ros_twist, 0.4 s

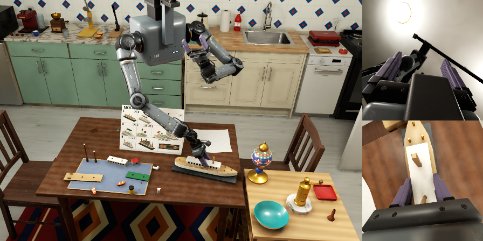R 573 -3 91, 39 34 -86, 67 -75 0, 47. L 384 -10 795, -13 -45 88, 78 50 37, 94. Base. Camera 1719 -909 1379, -70 44 -56, 52 85 1

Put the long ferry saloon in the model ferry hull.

right_twist: {linear: {x: 0.001, y: 0.000, z: -0.002}, angular: {x: 0.00, y: 0.00, z: 0.00}}
right_gripper: {position: 0.060}
left_twist: {linear: {x: 0.000, y: 0.000, z: 0.000}, angular: {x: 0.00, y: 0.00, z: 0.00}}
left_gripper: {position: 0.094}
cmd_vel: {linear: {x: 0.000, y: 0.000}, angular: {z: 0.000}}
